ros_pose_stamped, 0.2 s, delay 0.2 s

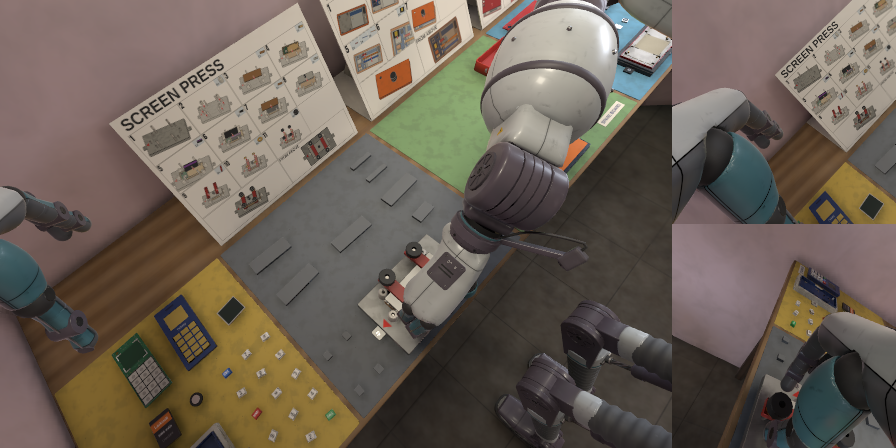R 431 276 73, 0 0 -100, 8 100 0, 23, tips 22 28 154, 22 88 155, 9 55 93. L 704 583 326, 0 0 -100, -95 30 0, 119, tips 21 14 152, 30 -130 154, 6 -130 154. Camera 395 442 648, 41 -26 -88, -68 -72 -10
right_pose: {position: {x: 0.4308, y: 0.2764, z: 0.0732}, orientation: {x: -0.042, y: -0.999, z: 0.002, w: 0.002}}
right_gripper: {position: 0.0227}
right_thumb: {thumb_x: 0.0219, thumb_y: 0.0282, thumb_z: 0.1535}
right_index: {index_x: 0.0225, index_y: 0.0879, index_z: 0.1550}
right_middle: {middle_x: 0.0089, middle_y: 0.0547, middle_z: 0.0926}
left_pose: {position: {x: 0.7035, y: 0.5826, z: 0.3259}, orientation: {x: 0.590, y: -0.808, z: 0.000, w: 0.000}}
left_gripper: {position: 0.1190}
left_thumb: {thumb_x: 0.0214, thumb_y: 0.0136, thumb_z: 0.1519}
left_index: {index_x: 0.0299, index_y: -0.1296, index_z: 0.1536}
left_middle: {middle_x: 0.0058, middle_y: -0.1301, middle_z: 0.1545}

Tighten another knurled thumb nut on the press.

right_pose: {position: {x: 0.4300, y: 0.2765, z: 0.0710}, orientation: {x: -0.038, y: -0.999, z: 0.005, w: 0.005}}
right_gripper: {position: 0.0182}
right_thumb: {thumb_x: 0.0209, thumb_y: 0.0322, thumb_z: 0.1535}
right_index: {index_x: 0.0225, index_y: 0.0834, index_z: 0.1550}
right_middle: {middle_x: 0.0089, middle_y: 0.0547, middle_z: 0.0928}
left_pose: {position: {x: 0.7035, y: 0.5824, z: 0.3260}, orientation: {x: 0.590, y: -0.808, z: 0.000, w: 0.000}}
left_thumb: {thumb_x: 0.0214, thumb_y: 0.0135, thumb_z: 0.1519}
